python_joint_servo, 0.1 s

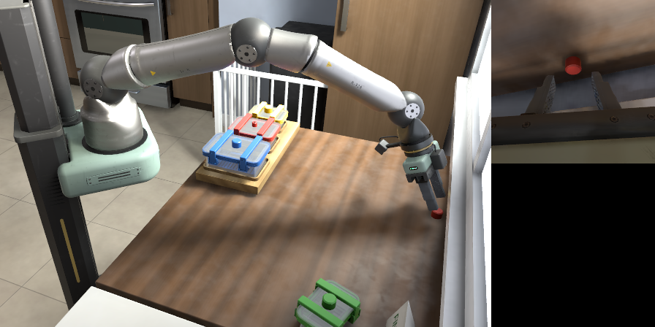R joints 39 65 12 53 -35 39 -136, 681 -474 47, 27 -42 -87, 84 55 0, 48. Torso joints 495. Base. Camera -36 -1087 686, 31 78 -55, 93 -37 1
arm.servo_j([0.673, 1.138, 0.213, 0.924, -0.617, 0.681, -2.373])
arm.gripper.move(0.048)
torso.move(0.495)
base.move(0.000, 0.000, 0.000)

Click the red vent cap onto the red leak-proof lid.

arm.servo_j([0.674, 1.140, 0.214, 0.927, -0.619, 0.665, -2.376])
